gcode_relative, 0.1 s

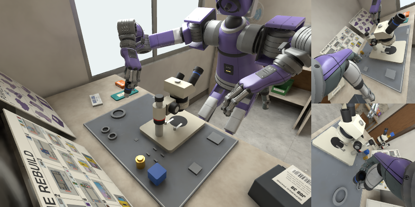R 562 -184 187, 29 -15 -95, 25 97 -8, 29, tips 14 24 124, 25 68 125, 7 68 125, -10 44 56. L 446 241 215, 0 0 -100, -77 64 0, 96, tips 15 16 121, 21 -110 122, 4 -110 123, -13 -111 119. Base. Camera 932 361 514, -58 -60 -55, -72 69 -1

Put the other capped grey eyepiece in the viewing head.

T1 G91 G1 X-15.3 Y-0.8 Z9.2 A-0.8 B-1.2 C2.9 S14.6
T2 G91 G1 X0.0 Y0.0 Z0.0 A0.0 B0.0 C0.0 S95.9
